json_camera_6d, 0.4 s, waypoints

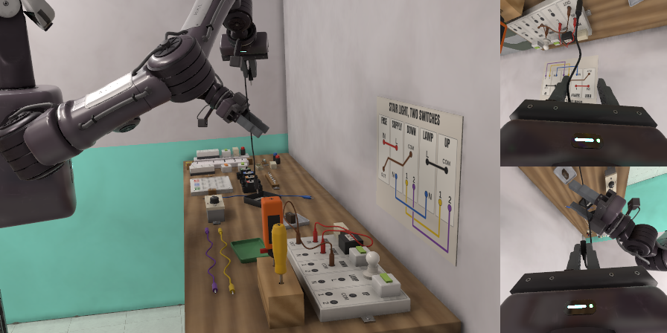R -1 -243 1281, 13 47 87, -99 2 14, 11. L 29 -98 1356, 78 62 -9, 30 -24 92, 54. Base. Camera 546, -5 -97 -23
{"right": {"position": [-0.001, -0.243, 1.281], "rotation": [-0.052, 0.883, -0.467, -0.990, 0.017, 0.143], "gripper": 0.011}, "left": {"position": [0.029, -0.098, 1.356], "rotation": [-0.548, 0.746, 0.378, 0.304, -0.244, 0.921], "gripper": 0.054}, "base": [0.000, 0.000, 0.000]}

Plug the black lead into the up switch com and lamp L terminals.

{"right": {"position": [0.000, -0.242, 1.282], "rotation": [-0.053, 0.883, -0.467, -0.990, 0.016, 0.142], "gripper": 0.000}, "left": {"position": [0.024, -0.072, 1.386], "rotation": [-0.625, 0.704, 0.337, 0.313, -0.170, 0.934], "gripper": 0.024}, "base": [0.000, 0.000, 0.000]}
